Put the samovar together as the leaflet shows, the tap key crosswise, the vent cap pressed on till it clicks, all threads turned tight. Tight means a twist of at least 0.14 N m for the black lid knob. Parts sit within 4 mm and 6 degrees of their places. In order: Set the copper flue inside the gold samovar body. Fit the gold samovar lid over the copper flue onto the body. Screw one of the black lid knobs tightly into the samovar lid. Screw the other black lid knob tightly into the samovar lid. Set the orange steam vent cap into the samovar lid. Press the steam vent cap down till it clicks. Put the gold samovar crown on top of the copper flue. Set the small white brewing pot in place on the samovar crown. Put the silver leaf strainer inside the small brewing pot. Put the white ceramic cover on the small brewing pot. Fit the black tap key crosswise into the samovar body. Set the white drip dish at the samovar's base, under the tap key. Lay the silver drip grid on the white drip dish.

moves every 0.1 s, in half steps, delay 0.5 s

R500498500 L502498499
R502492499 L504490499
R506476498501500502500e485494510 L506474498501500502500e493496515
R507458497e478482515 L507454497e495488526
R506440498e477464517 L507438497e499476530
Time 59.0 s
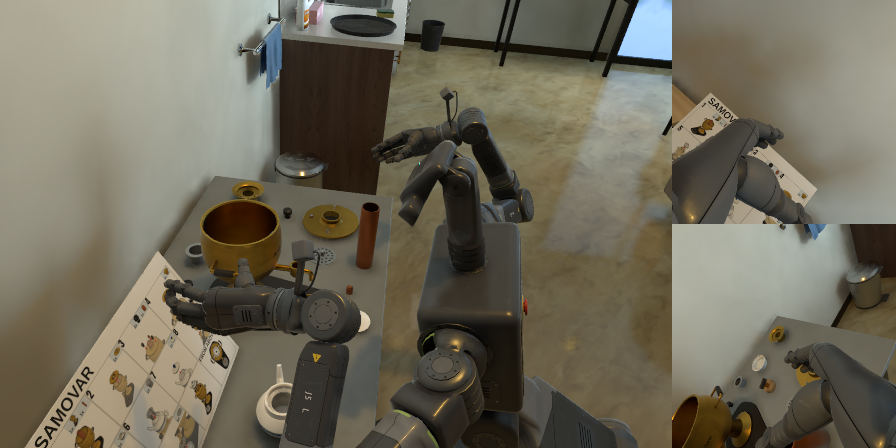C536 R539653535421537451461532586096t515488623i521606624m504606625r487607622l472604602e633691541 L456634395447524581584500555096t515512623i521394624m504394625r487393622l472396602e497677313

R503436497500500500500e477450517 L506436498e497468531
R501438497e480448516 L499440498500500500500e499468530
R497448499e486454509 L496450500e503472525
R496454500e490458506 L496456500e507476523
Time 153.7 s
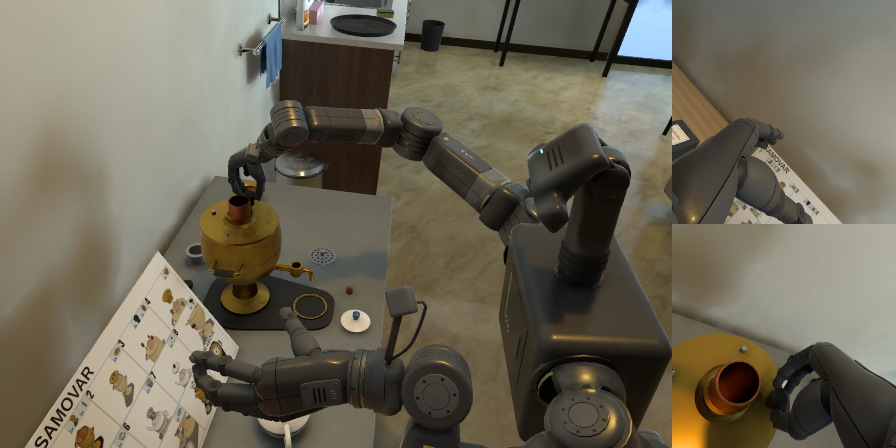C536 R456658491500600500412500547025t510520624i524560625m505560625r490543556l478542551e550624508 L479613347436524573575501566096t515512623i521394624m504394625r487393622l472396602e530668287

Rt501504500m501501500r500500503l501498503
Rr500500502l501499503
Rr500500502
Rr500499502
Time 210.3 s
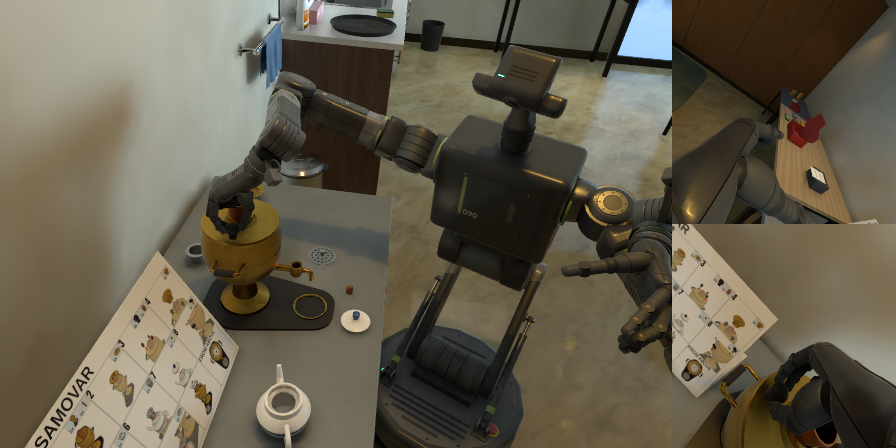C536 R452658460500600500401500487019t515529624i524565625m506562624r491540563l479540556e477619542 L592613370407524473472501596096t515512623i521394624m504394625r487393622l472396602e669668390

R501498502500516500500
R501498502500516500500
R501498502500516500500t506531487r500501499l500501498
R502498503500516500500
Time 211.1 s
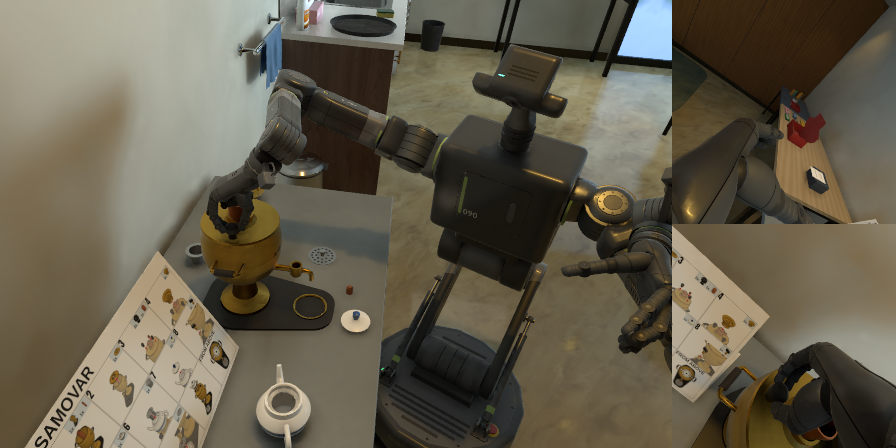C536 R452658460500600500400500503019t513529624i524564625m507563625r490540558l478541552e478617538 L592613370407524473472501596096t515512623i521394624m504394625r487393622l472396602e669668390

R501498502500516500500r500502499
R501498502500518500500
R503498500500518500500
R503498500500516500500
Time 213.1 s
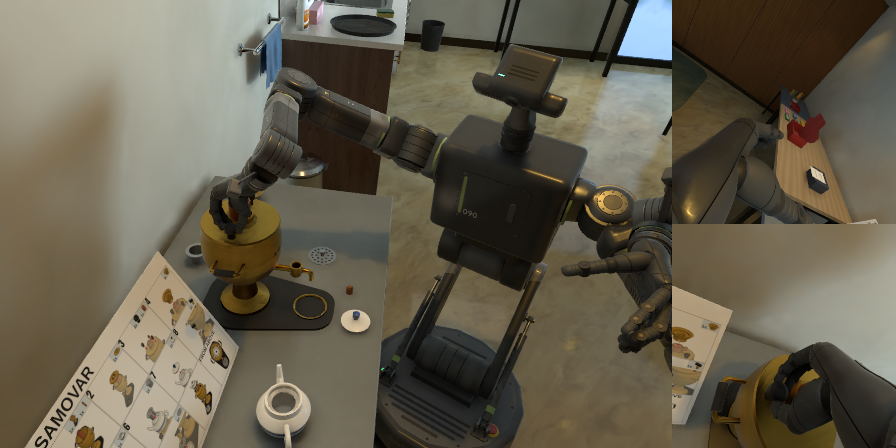C536 R452658460500600500412500548018t514530624i525565625m507561624r490543556l478542551e478612527 L592613370407524473472501596096t515512623i521394624m504394625r487393622l472396602e669668390

R502498503500408500500t500498500i500501500m500502500
R503496500500436500500t500496500i500503500m500504500
Rt500494500i499506499m500508500r500498504l500499504
Rl500499503
Rt501503501i499496500m500497501r500497510l501498508
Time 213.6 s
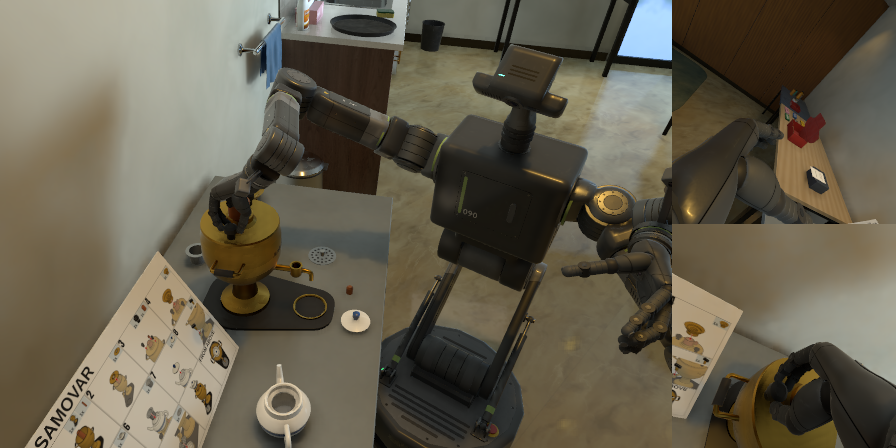C536 R452658460500600500403500523022t514528624i525568626m506563625r490543556l478542551e478615535 L592613370407524473472501596096t515512623i521394624m504394625r487393622l472396602e669668390

Ri500497501m500496501
Ri500497500m500495500
Rt500506500i500495500m500494500
Rt500505500i500494500l500500501
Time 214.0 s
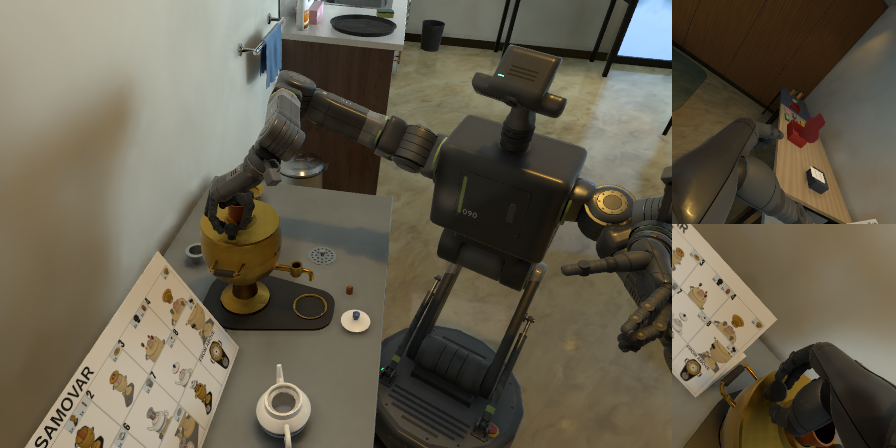C536 R452658460500600500401500487032t514524624i524572625m507569625r490542558l478541552e478619542 L592613370407524473472501596096t515512623i521394624m504394625r487393622l472396602e669668390

Rt500505500i500498500m500499500
Rt501512496i499496498m499495497r500501499l500500499
Rt502524490i498490496m499489494r500500497l500500497
Rt504533485i498484495m499484492
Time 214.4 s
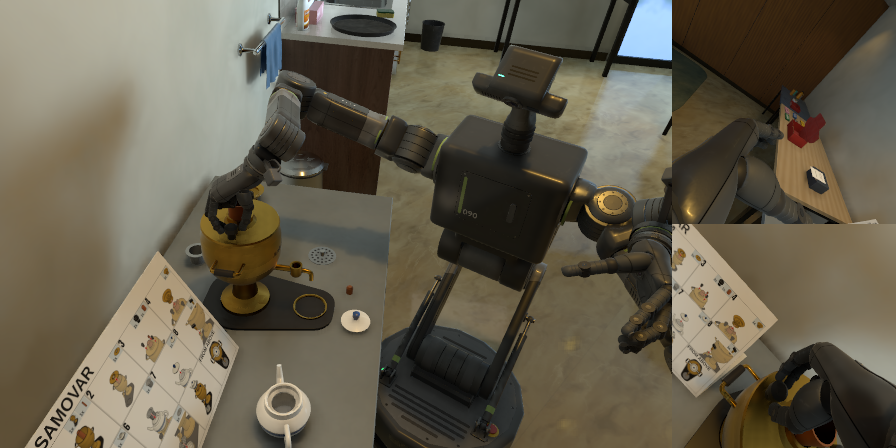C536 R452658460500600500401500487025t515527625i524569625m507566625r490540566l479539559e478619542 L592613370407524473472501596096t515512623i521394624m504394625r487393622l472396602e669668390

Rt504531486i498483495r500500497l501500497
Rr500500497
R502496499500510500500i497483495m500486494r500500497l501501498
R502496499500520500500r500500497l500500498
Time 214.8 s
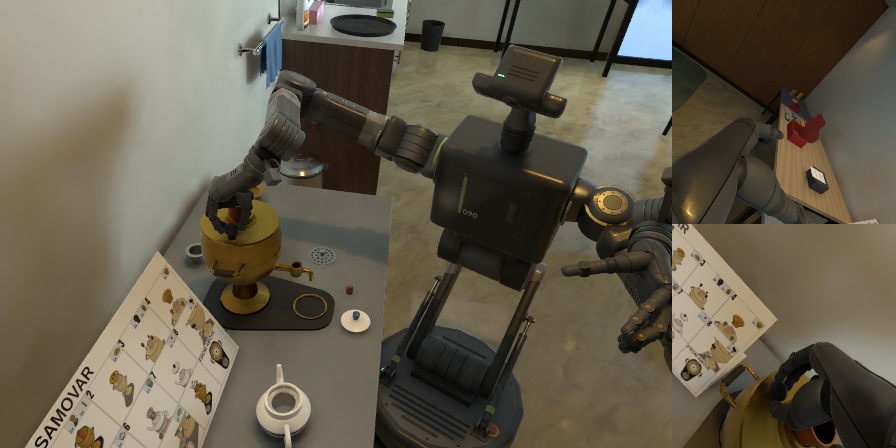C536 R452658460500600500401500487020t515531624i524568625m506563625r490540565l479539558e478619542 L592613370407524473472501596096t515512623i521394624m504394625r487393622l472396602e669668390

R502496499500526500500
R503496500500528500500m499486494r500500497l500500498
R503496500500528500500
R501496502500530500500
R503496500500530500500t508530487r500501498l500501499e502484473
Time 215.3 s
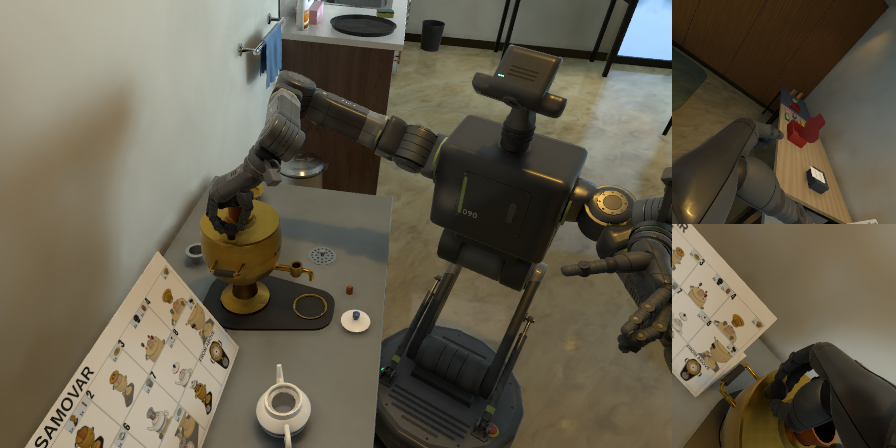C536 R452659460500600500400500491018t515532624i524567625m506562624r490540561l479540555e478618541 L592613370407524473472501596096t515512623i521394624m504394625r487393622l472396602e669668390

R503496500500528500500
R503496500500520500500
Rt510530487i497483494r499501499l500501499
hold
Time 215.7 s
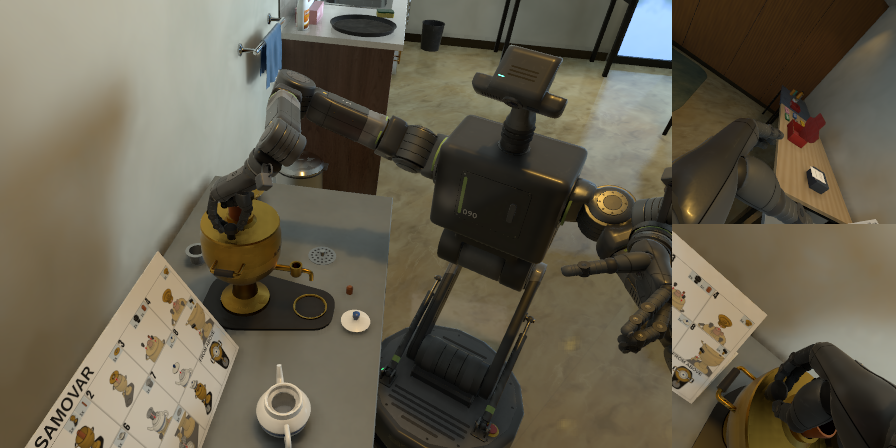C536 R452659460500600500400500509017t512532624i524567625m507562625r491540558l479540553e477616536 L592613370407524473472501596096t515512623i521394624m504394625r487393622l472396602e669668390

Rt510529487i497482494m499491496r499502499
hold
Rt505515495i498491497m500496498r500501500
Rt499500500i500499500m501501500r500499500
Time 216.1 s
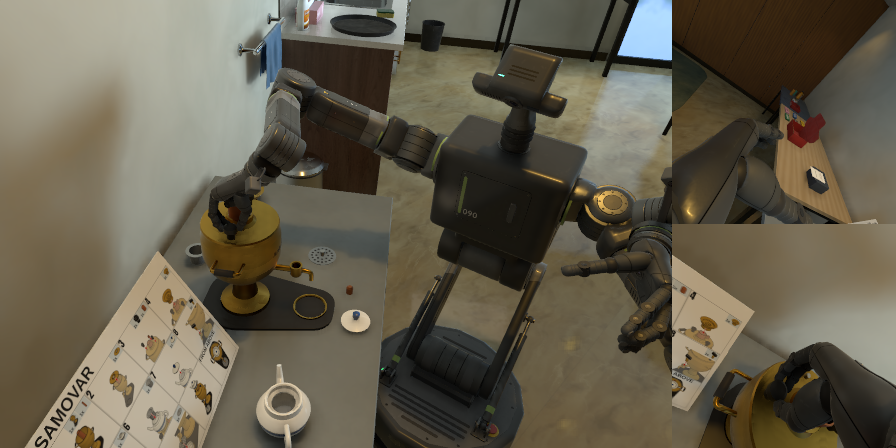C536 R452659460500600501403500524015t512533623i524567625m506559624r491541557l479541552e478614533 L592613370407524473472501596096t515512623i521394624m504394625r487393622l472396602e669668390

Rt500499500i500501500m501502500
Rt500498500i500501500m500503500r500499500
Rt501498500i500502500m500503500
Rt501498500i500502500m500503500
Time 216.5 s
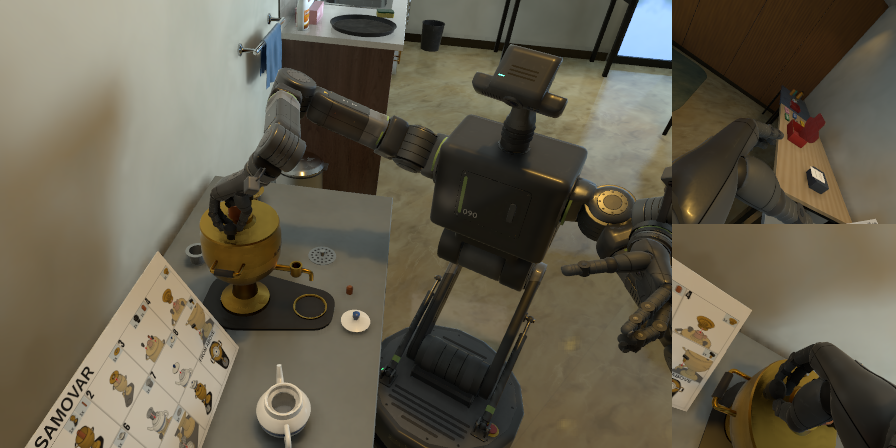C536 R452659460500600501403500525015t513533623i524568625m506558623r490542556l478542551e478614533 L592613370407524473472501596096t515512623i521394624m504394625r487393622l472396602e669668390

Rt502491500i500507500m501510501r500499502l500499503
Rt502491500i500505500m501512501r500499506
Rt502493501i499502500m500511501r500499505l501498506
Rt501498501i499498500m500503501
R501498502500476500500i500497500r500501504l500500503
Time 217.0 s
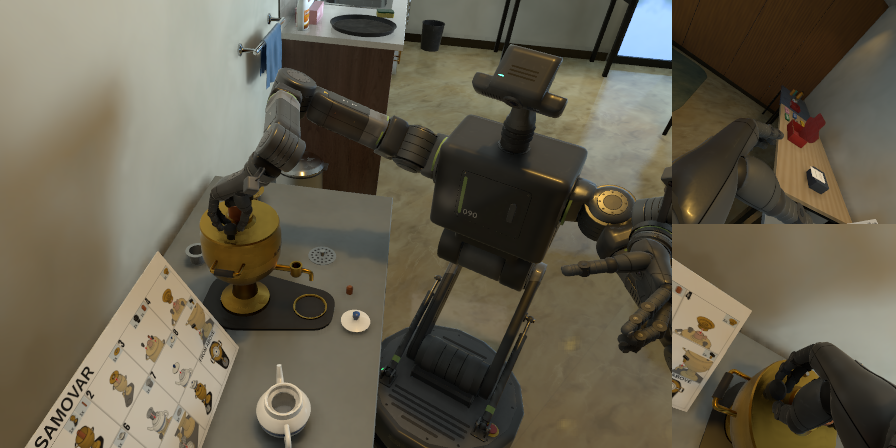C536 R452658460500600500403500525021t512530624i524570625m506562624r490541556l478542551e478614533 L592613370407524473472501596096t515512623i521394624m504394625r487393622l472396602e669668390

R501498502500436500500l500500502
R500498503500400500500t501500500i500499500m500499500r500501503l500500502e500544588
R501498504499384498500r500500502
R502498503499380498500
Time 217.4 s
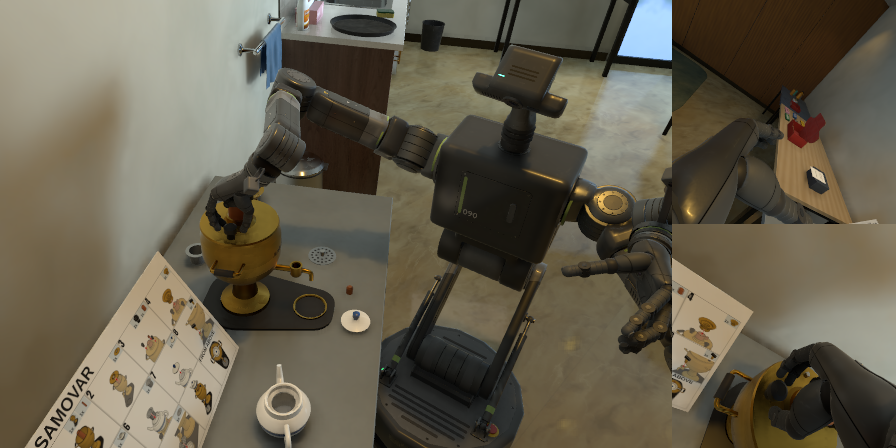C536 R452658460500600500403500525038t514521624i524575625m507574625r490540561l479540556e478614532 L592613370407524473472501596096t515512623i521394624m504394625r487393622l472396602e669668390

R501498502497380500500
R501498502498380501500
R501498502498384501500e506524528
R501496502500386500500
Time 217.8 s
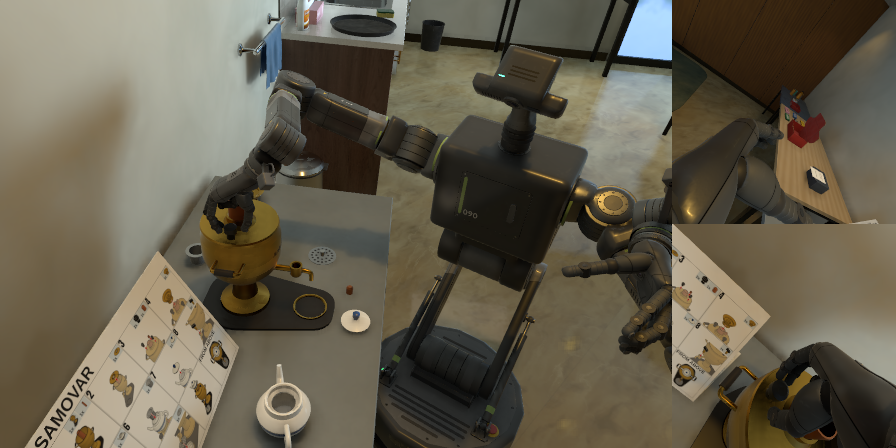C536 R452658460500600501402500481036t515522625i524572625m507573625r490541565l478540559e478621545 L592613370407524473472501596096t515512623i521394624m504394625r487393622l472396602e669668390

R501496502499386498500
R500498500497400500500
R498500501497438500500t497498500
Rt497496500
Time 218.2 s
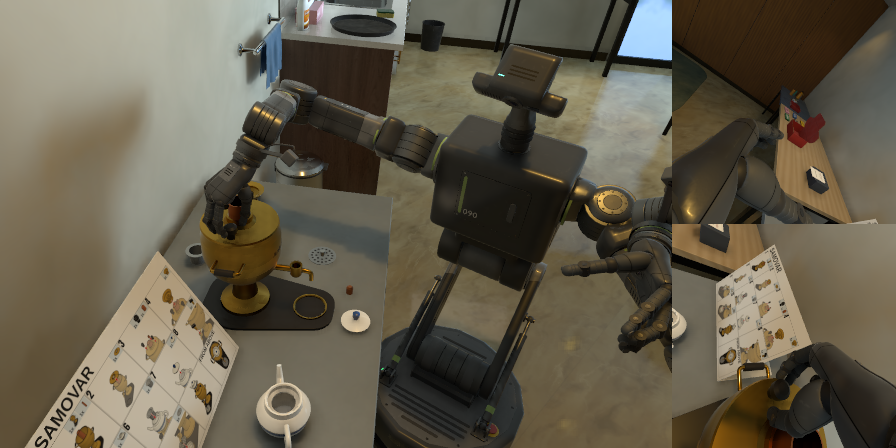C536 R452659460500600501443501418036t515522625i524572625m507572625r490541566l478540559e479630555 L592613370407524473472501596096t515512623i521394624m504394625r487393622l472396602e669668390

Rt499498500
R504496502t500504500i500495500m500495500
Rt501505500
Ri500495500m500495500
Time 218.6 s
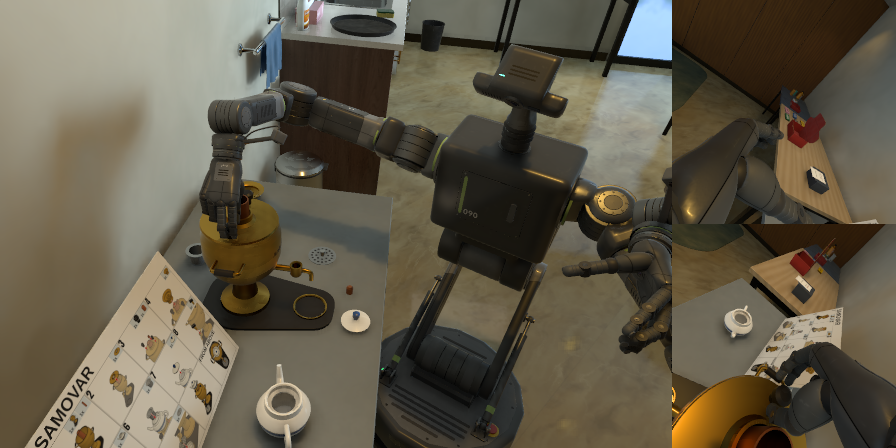C536 R452658459500600500508500400034t516523624i524572625m507572625r490541566l478540559e478629551 L593613370407524473472501596096t515512623i521394624m504394625r487393622l472396602e669668390

Rt500504500i500495500m500494500
Rt500499500i500495500m500494500
Ri500495500m500499500
Ri500494500
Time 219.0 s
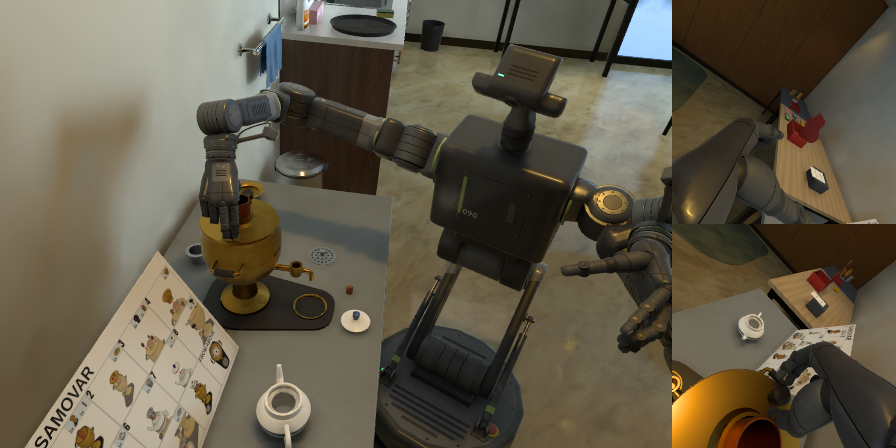C536 R452658460500600500513500401031t515524624i524570625m507570626r490541566l478540559e478629551 L592613370407524473472501596096t515512623i521394624m504394625r487393622l472396602e669668390

Rt500501500i500499500m500498499
Rt500506499i500498499m499495498r500500499
Rr500500497l500500498
R502498503500514500500
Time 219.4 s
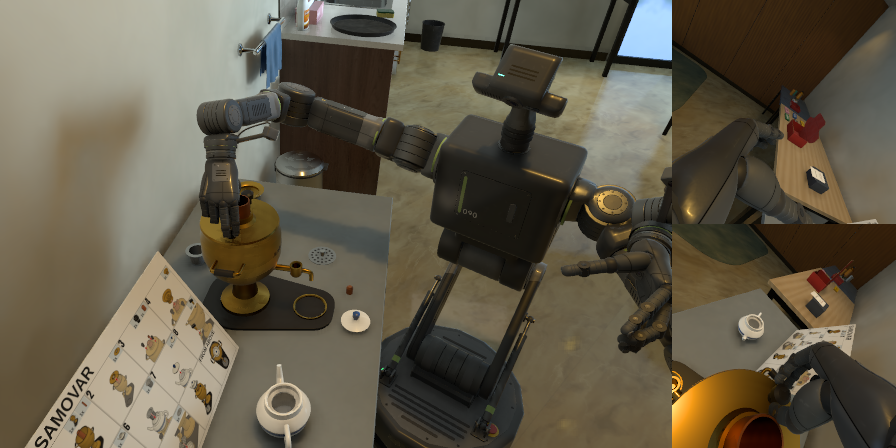C536 R452658460500600500513500401024t515526625i524564626m507566626r490541566l478540559e478629551 L592613370407524473472501596096t515512623i521394624m504394625r487393622l472396602e669668390

R502498503500550500500m500496499r500500497l501500497
R502498503500586500500t501504499r500501497
R502498503500606500500m500495499l500501498e510502525
R502498503500612500500t501504499i499498499r500501498l500501498
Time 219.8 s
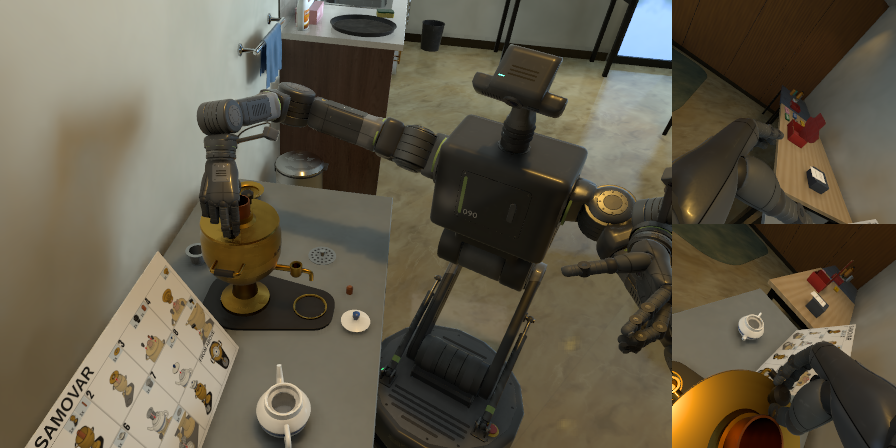C536 R452658460500600500513500401022t515527624i524562625m506565625r490541565l478540559e478629551 L592613370407524473472501596096t515512623i521394624m504394625r487393622l472396602e669668390

R500498503501616502500t501504499i499497499m500493498
R500498503501618502500r500500498l500500498
R500498503501620502500m500492497e493446442
R501498504500618500500t500502500i499497499m500494498l500500499
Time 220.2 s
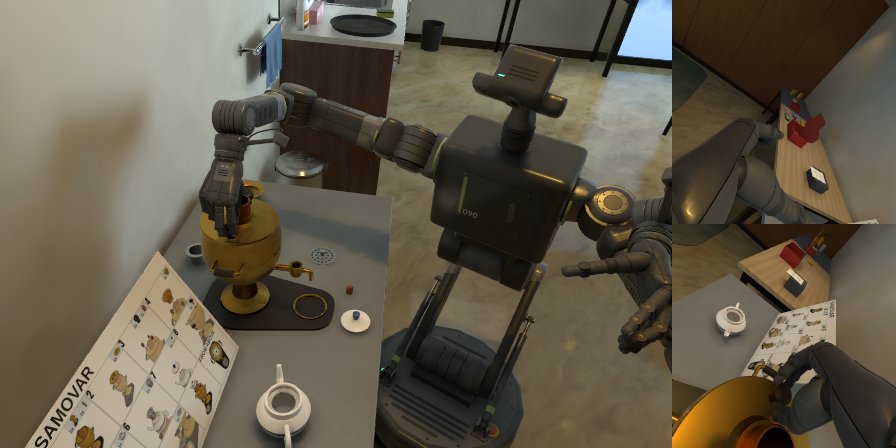C536 R452658460500600500469500405021t515528624i524562625m506567626r490541561l479540556e479630555 L592613370407524473472501596096t515512623i521394624m504394625r487393622l472396602e669668390

R502498506501586502500t500501500i500499500m500498500r500500501
R504498505501544502500t500501500i500499500m500502501l500500501
Rt501500500i500500499
R502498503t501499500i499501500m500503500
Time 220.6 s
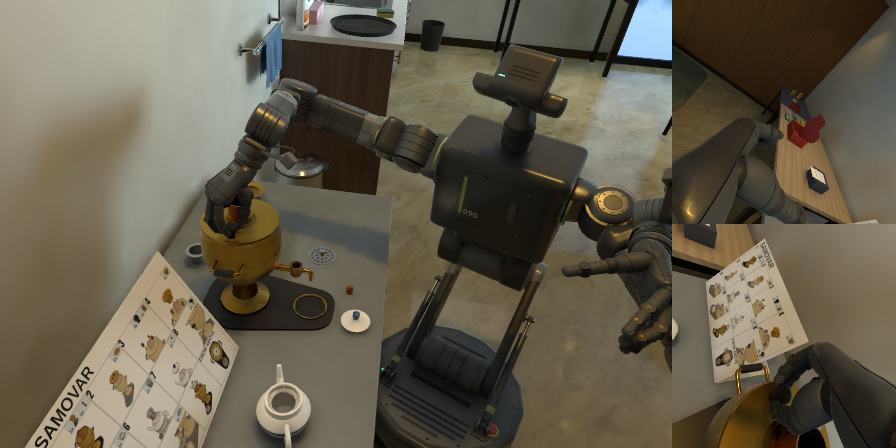C536 R452658459501600500413501451021t515529624i524563625m507567627r490541559l478540554e478624550 L592613370407524473472501596096t515512623i521394624m504394625r487393622l472396602e669668390

Rt500498500i499501500m500503500
Rt500495500i499505500m500506499r500500501
Rt500495500i499506499m500504499r500500502l501499502
Ri499506499m500502499r500498503l501499504
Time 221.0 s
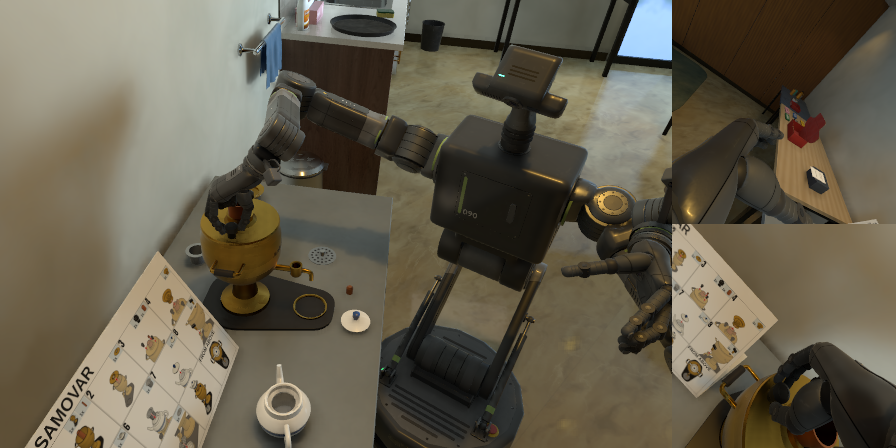C536 R452658460500600500401500488024t515528624i525565626m507568627r490541560l478540554e478619542 L592613370407524473472501596096t515512623i521394624m504394625r487393622l472396602e669668390

Ri500502500m500499499r500498503
R501498502r500499503l500499502
R498498504l500500502
Rt500504500i500496500m500494500r500501502
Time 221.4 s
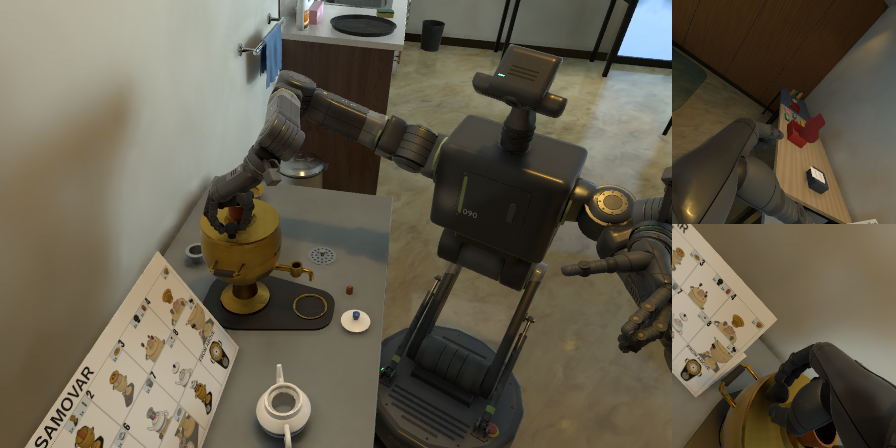C536 R452658460500600500401500488033t515524624i524570625m507573626r490541561l478540555e478619542 L592613370407524473472501596096t515512623i521394624m504394625r487393622l472396602e669668390

R498496504i500495500
Ri500495500m499495500
Rt500503500i500495500m499494500
Rt500503500i500495500m500494500
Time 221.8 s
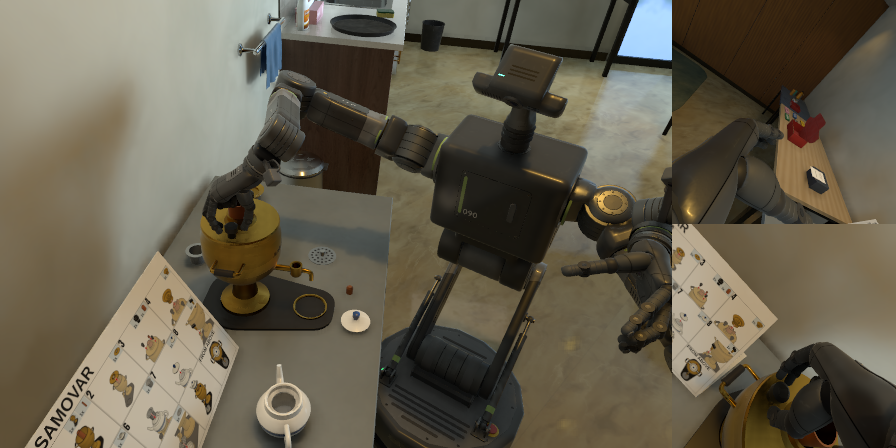C536 R452659460500600500401500487035t515522624i524572625m507572625r490540564l479539558e478619542 L592613370407524473472501596096t515512623i521394624m504394625r487393622l472396602e669668390

Rt500499500i500495500
Rt499500500i500499500m500499500
Rt501512497i499494498m500495497r500500499l500500499
Rt502526492i498489496m499489495r500500497l500500497
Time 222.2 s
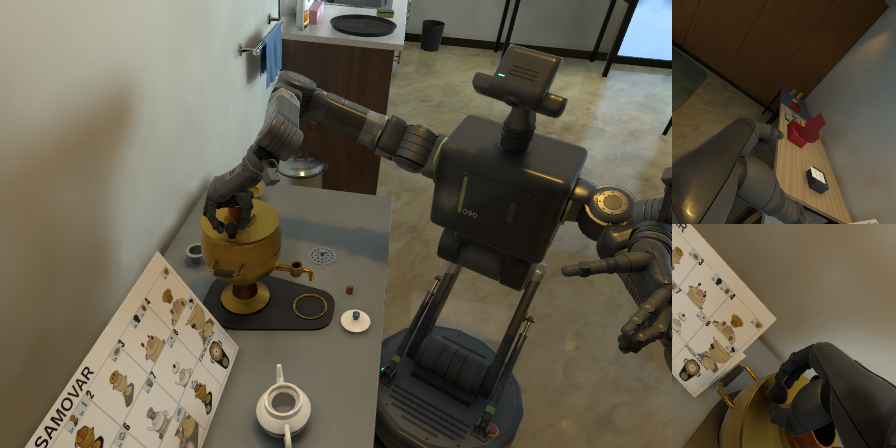C536 R451658460500600500401500487026t515526624i524567625m506566626r490540566l479539559e478619542 L592613370407524473472501596096t515512623i521394624m504394625r487393622l472396602e669668390

Rt504534486i497484494m499485492l501500497
Rt504532487r500500497
Rt504532487i497482494m499485493r500500497l501501498
R503496500500502500500t504529489i498483494m500487494l500500498
R503496500500508500500t503522493i498487496m500491497r499500497l500500498
R503496500500512500500r499500497l500500498
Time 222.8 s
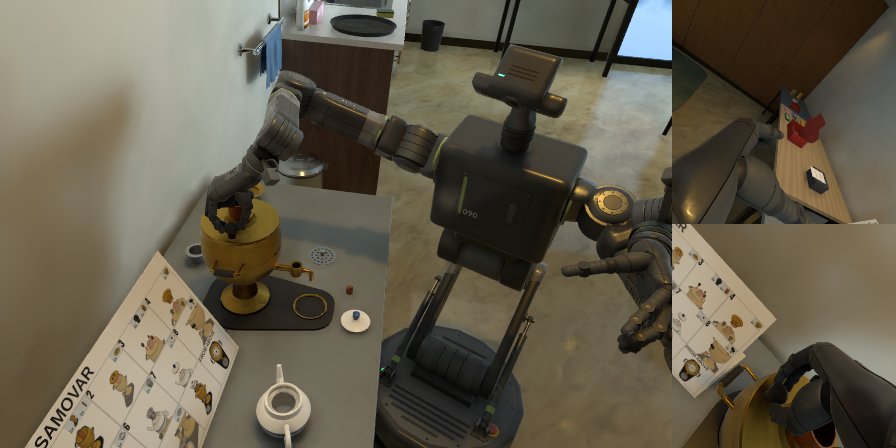C536 R451658460500600500401500487020t515528624i524564625m506561625r490540564l478539558e478619542 L592613370407524473472501596096t515512623i521394624m504394625r487393622l472396602e669668390

R503498500500516500500l500501498
R504498502500516500500t503524491i498486495m500489495r500501498l500501498
R502498503500516500500t504527490i498484495m500488495r500501498l500501498
R502498503500516500500t505530488i497483494m500486493
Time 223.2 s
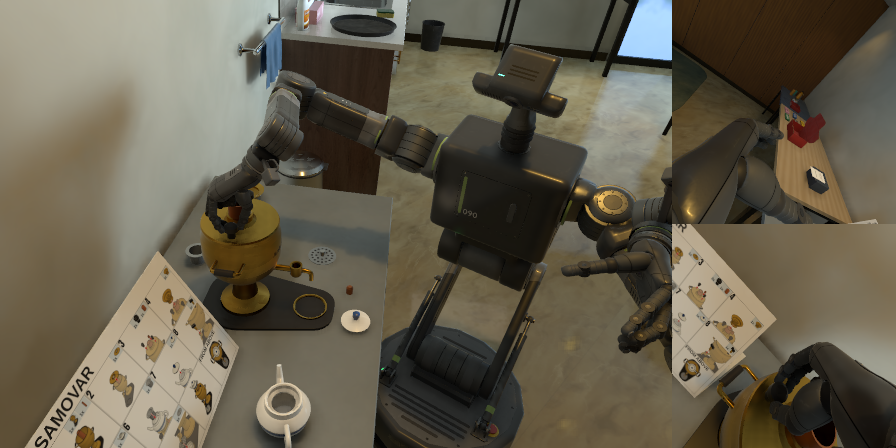C536 R451658460500600500401500488019t515529624i524564625m505560624r491540561l479540555e478619542 L592613370407524473472501596096t515512623i521394624m504394625r487393622l472396602e669668390

R501496502500516500500t506532487i496482493m500485493r500501499l500501499
R503496500500518500500l500501499e502486483
R503498500500516500500t507531487r500502499
R504496502500516500500
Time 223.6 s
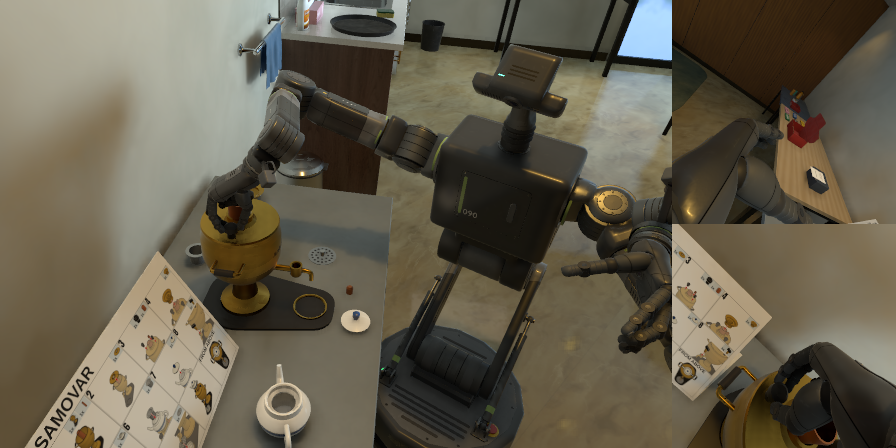C536 R452658460500600500400500498019t514529624i524564625m506561625r490541558l478541553e477618540 L592613370407524473472501596096t515512623i521394624m504394625r487393622l472396602e669668390

R504496502500516500500t509532487i497483494
R504498502500518500500
R503498500500516500500
R503498500500516500500
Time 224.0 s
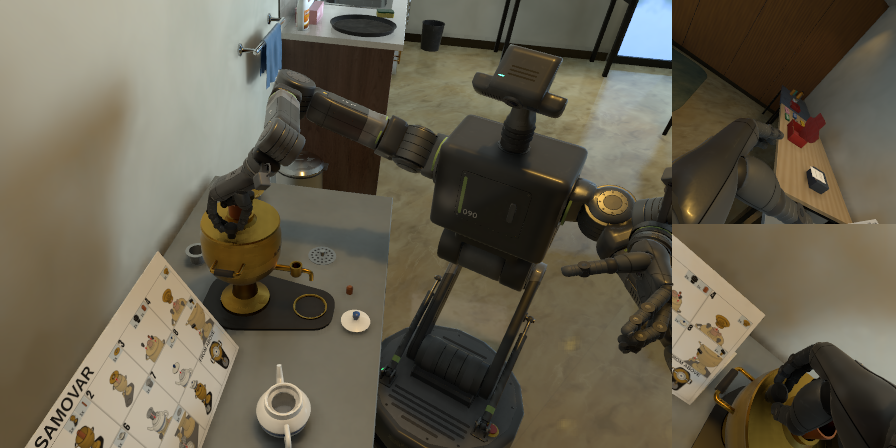C536 R451658460500600500400500508019t512529624i524563625m507561625r490542556l478542551e478616537 L592613370407524473472501596096t515512623i521394624m504394625r487393622l472396602e669668390

R503498500500516500500
R503498500500518500500
R503496500500518500500
R503496500500516500500t511531487i497481493m498487494
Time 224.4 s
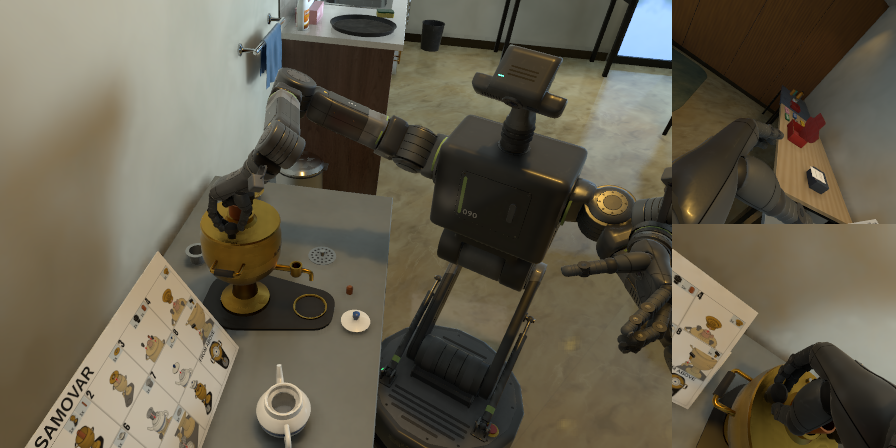C536 R452658460500600500402500519018t513529624i524564625m507560625r490543556l478542551e478615534 L592613370407524473472501596096t515512623i521394624m504394625r487393622l472396602e669668390

R503496500500516500500m499490495
R503496500500516500500e503488485
R502496499500516500500i497479492m500493496
R502496499500516500500
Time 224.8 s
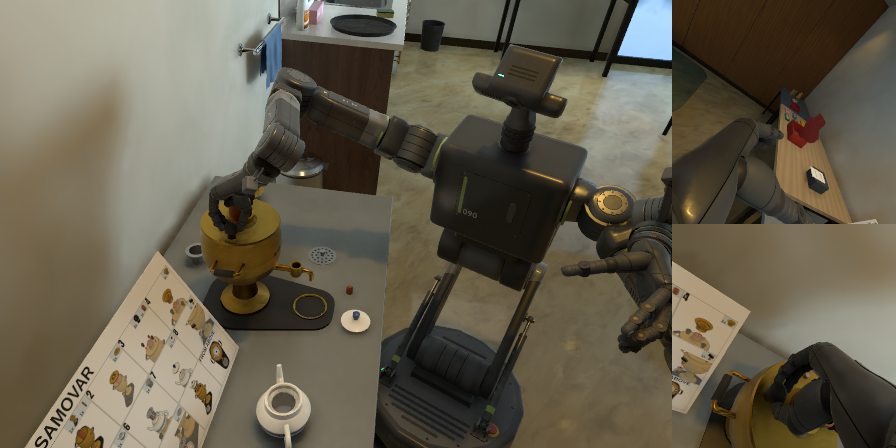C536 R452659460500600500404500529016t513530623i524564625m507558624r490543556l478542551e478614532 L592613370407524473472501596096t515512623i521394624m504394625r487393622l472396602e669668390

R502496499498516501500m500495498
R500496497498514501500i495478491m500499500
hold
hold
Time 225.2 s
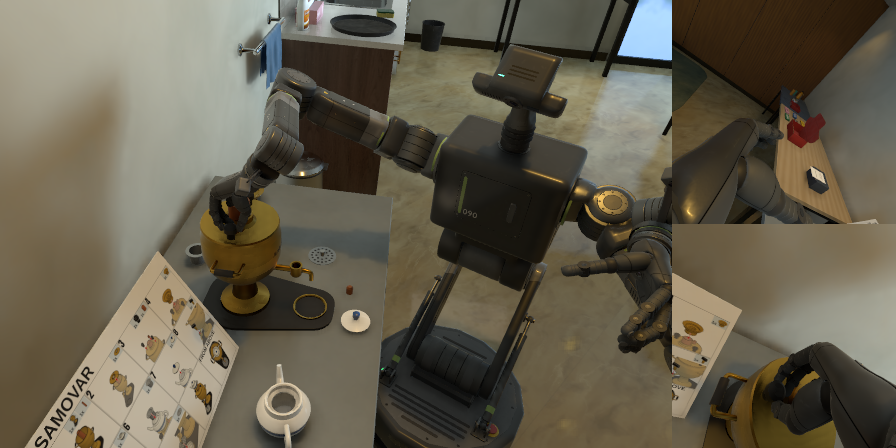C536 R452659461500600501408500539014t513531623i524565626m506556623r490543556l478542551e478612529 L592613370407524473472501596096t515512623i521394624m504394625r487393622l472396602e669668390

Rt511529487
hold
Rt510524491i496481493m500499500
Rt504509498i498493498m500499500
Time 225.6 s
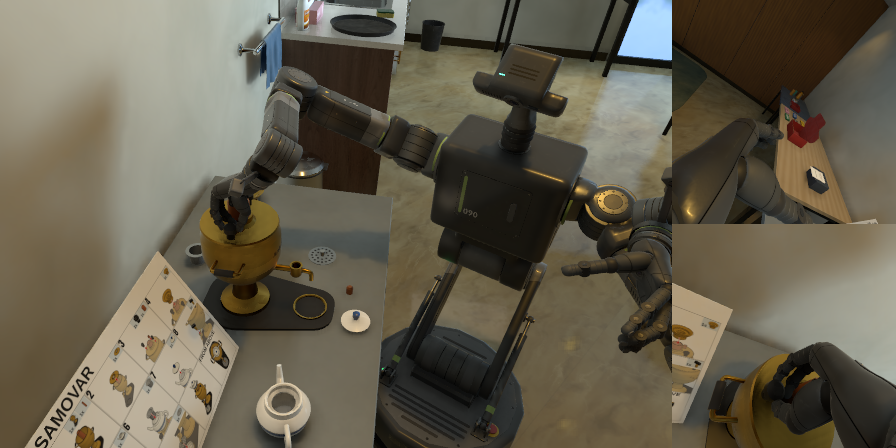C536 R452659461500600500412499547012t513532623i526565626m506552622r490543556l478542551e478612527 L592613370407524473472501596096t515512623i521394624m504394625r487393622l472396602e669668390

R499496498499498498500t500499500i500501500m500501500
R499496498499470498500t500499500
R500496497500436500500t500499500i500502500m500502500
R500496497498410501500t501498500i500502500m500503501e497528578
R500496497498406501500t501495500i500504499m500509501r500500501l500500501
R500496497498432501500t501492501i499506499m501520503r500498504l500498504
R500496497498466501500t501494501i499506499m501522503r500499503l501497504
Rt501496501i499502500m501517502r500498506l501499503
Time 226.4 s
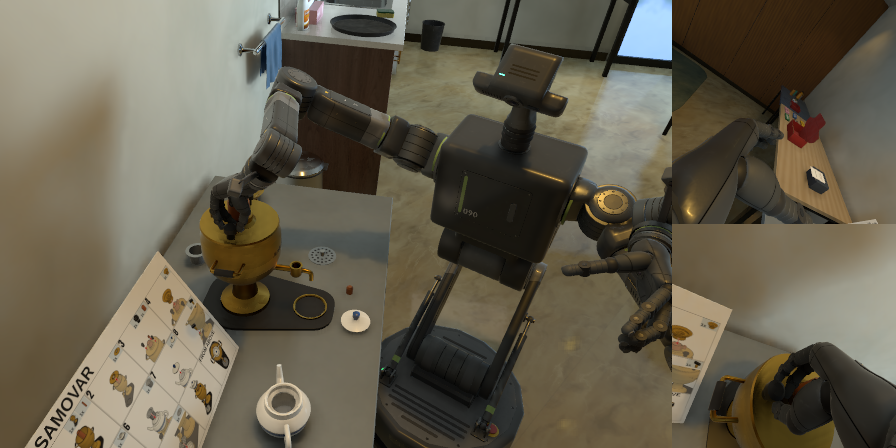C536 R452658461500600500408500538015t512530623i525568626m505553622r490543556l478542551e478613531 L593613370407524473472501596096t515512623i521394624m504394625r487393622l472396602e669668390

R503498500500498500500t501504500i500498500m501500501r500499507l501499506
Rt501507500i500496500m500497500
Rt501506500i500496500
Rt500504500i500496500m500495500
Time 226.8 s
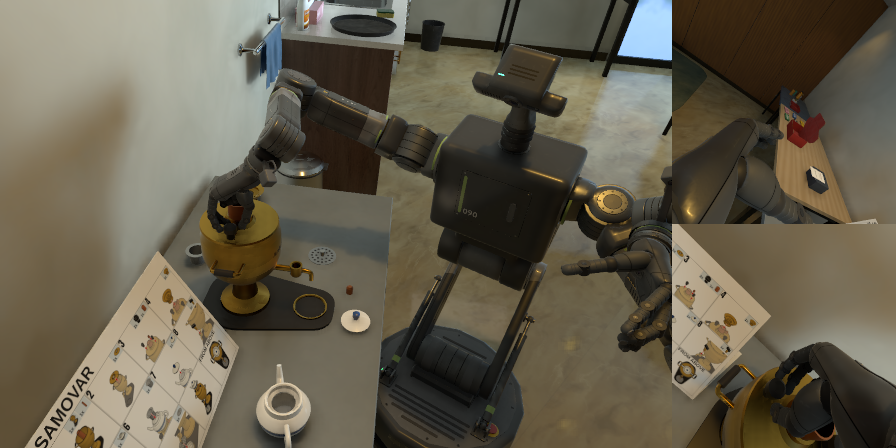C536 R452658460500600500401500489030t513524624i524573625m506566624r490542558l478541553e478619542 L592613371407524473472501596096t515512623i521394624m504394625r487393622l472396602e669668390

Rt500503500i500496500
Rt500503500i500501500m500496500
Rt500503500i500501500m500495500
Rt500498500m500495500
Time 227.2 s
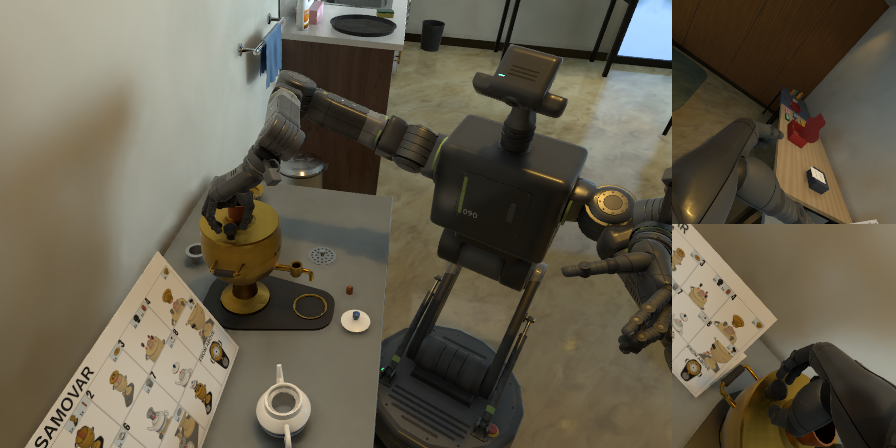C536 R452658460500600500401500487030t515527624i524572625m506572625r490540565l479539559e478619542 L592613370407524473472501596096t515512623i521394624m504394625r487393622l472396602e669668390

hold
Rt500503499i499498500m500499499
Rt501513497i499494499m500496498r500500498l500500498
Rt502517495i499492498m499494497r500500497l501500497
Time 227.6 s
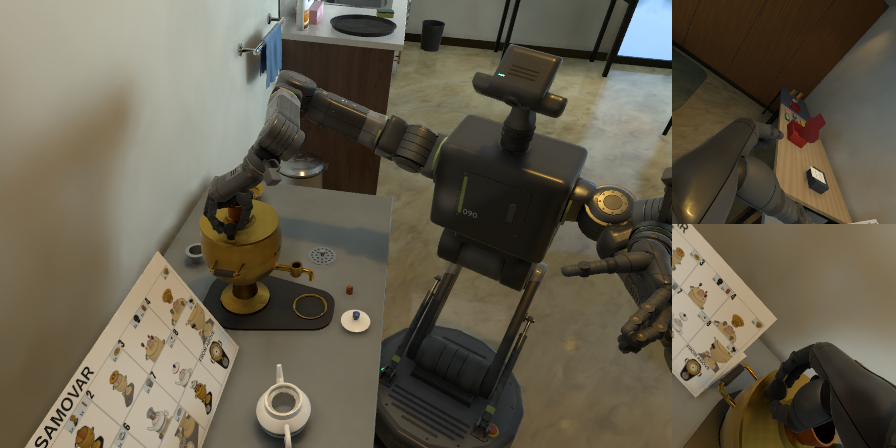C536 R452658460500600500401500487024t515530624i524571625m506568625r490540566l479539560e478619543 L592613370407524473472501596096t515512623i521394624m504394625r487393622l472396602e669668390

Rt502516495m499493497
Rt502518494i499491498m500492497r500500497l501501497
Rt502521492i499489497m500492497r500500497
R500496500500508500500i498488497l500500498
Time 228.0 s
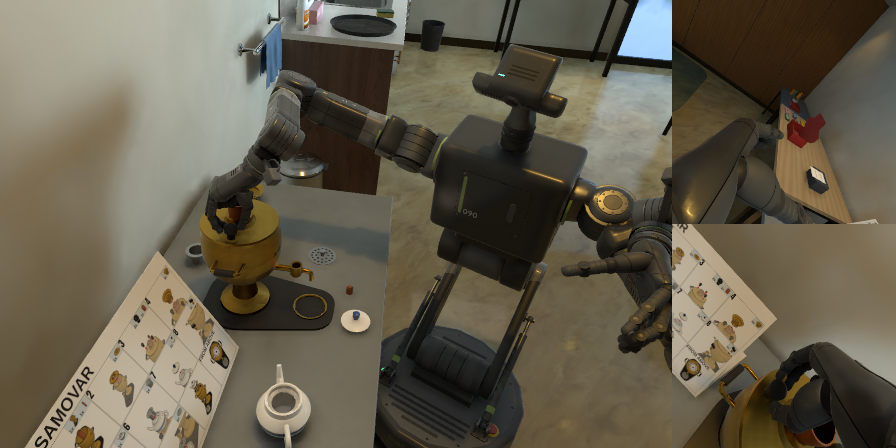C536 R452659460500600500401500487023t515530624i524570625m506564625r490540566l479539560e478619543 L592613370407524473472501596096t515512623i521394624m504394625r487393622l472396602e669668390

R502496499500518500500t503524490i498487496m500491496r500500497l500500498
R502496499500526500500t503527489i498485496m500490496l500500498
R502496499500528500500t504529487i498484495m500489495r500501497l500501498
R502496499500530500500t505530487i498483495l500501498
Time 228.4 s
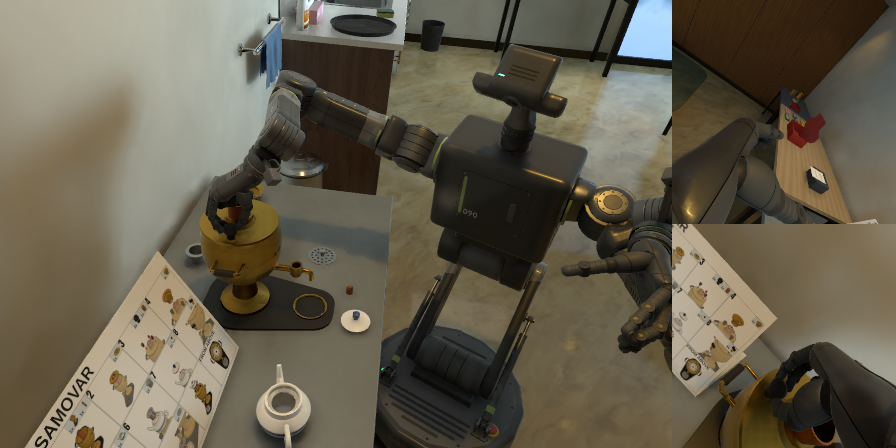C536 R452659460500600500401500487018t515533624i524570625m506562624r490540562l479540556e478619543 L592613370407524473472501596096t515512623i521394624m504394625r487393622l472396602e669668390

R500496500500530500500m499488495
R500496500498530501500r499501498l500501498
R500496500498528501500t508530486e503482472
R500496500500520500500i497483495m501491496
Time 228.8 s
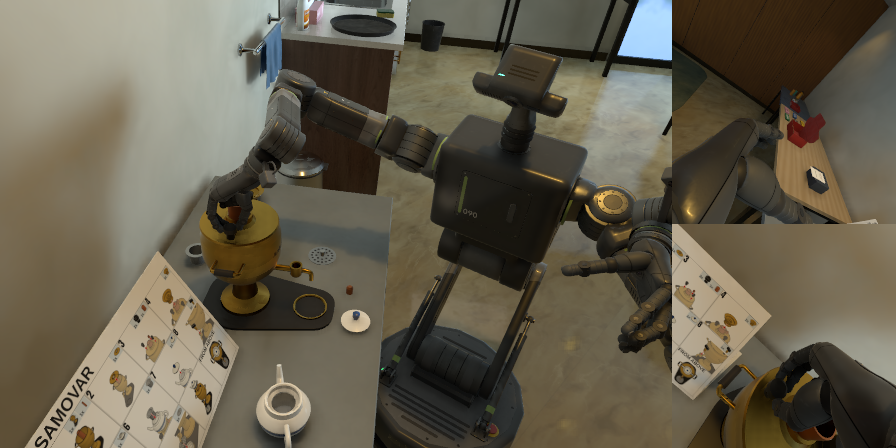C536 R452659460500600500400500501016t513534623i524569625m506561624r490541559l479540553e478617539 L592613370407524473472501596096t515512623i521394624m504394625r487393622l472396602e669668390

hold
hold
R502496499t510529487r500501500
hold
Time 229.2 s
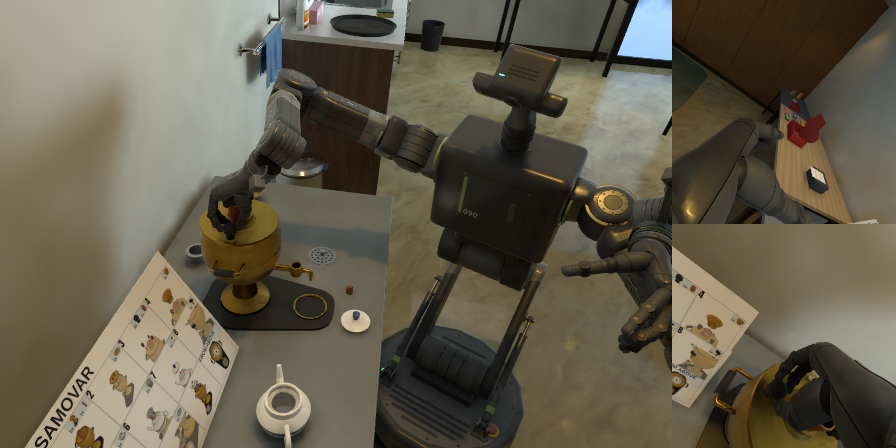C536 R452659460500600500402500520014t511535623i525568625m505559623r490542556l478541551e478615535 L592613370407524473472501596096t515512623i521394624m504394625r487393622l472396602e669668390

Rt505517494i498490498m499495498
Rt500501500i500499500m500499500r500499500
Rt499499500i500501500m500502500
Rt500498500m501503500
Rt500499499i500502499m500503500
Rt500498500i500502500m500503500
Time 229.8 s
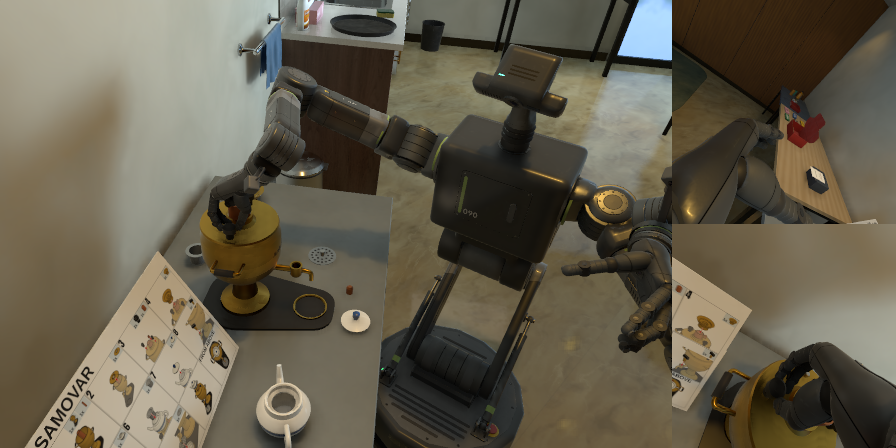C536 R452659461500600500403500524013t512536623i525569625m506558623r490542556l478542551e478614533 L592613370407524473472501596096t515512623i521394624m504394625r487393622l472396602e669668390

R502496499t502489500i500508500m500510501r500499502l500500502
Rt503486501i499507501m500513502r500499506l500499503
Rt503489500i499504500m500512501r500499505l501498506
Rt502496500i499499500m500504500l500499504
Rt501500500i500497500r500500502l500500502
